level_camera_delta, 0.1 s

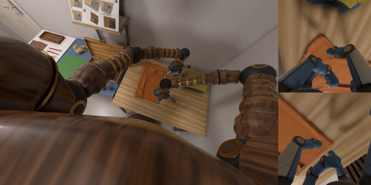R 193 854 278, 5 100 -1, -33 1 -94, 31, tips 0 -24 176, 140 0 161, 0 27 179, 26 0 113. L 346 846 540, 0 100 0, 60 0 -80, 26, tips 0 21 176, -26 0 114, 0 -24 179, -140 0 160. Base. Head 18 69. Camera 933, 0 93 36, 100 0 0

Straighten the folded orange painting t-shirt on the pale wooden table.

R499501500500500500499t500499501i500500500m500500500r500500501 L499501500500500500501t500500500i500500500m500500500r500500500 B500500501
